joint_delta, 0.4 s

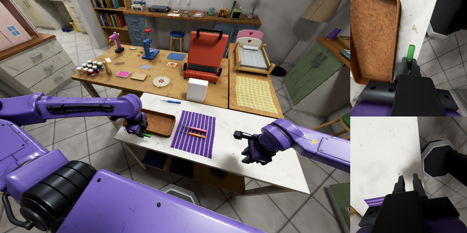R joints 137 59 39 134 77 82 -52, 367 -218 86, 0 -1 -100, -100 -2 0, 24. L joints 151 75 23 140 -61 -90 -4, 339 272 73, 0 0 -100, -100 -5 0, 12. Torso joints 668. Base. Camera 119 25 596, 57 18 -80, 31 -95 0

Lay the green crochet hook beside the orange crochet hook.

R501502500501501499499500 L344191698392592669541488 B500500500
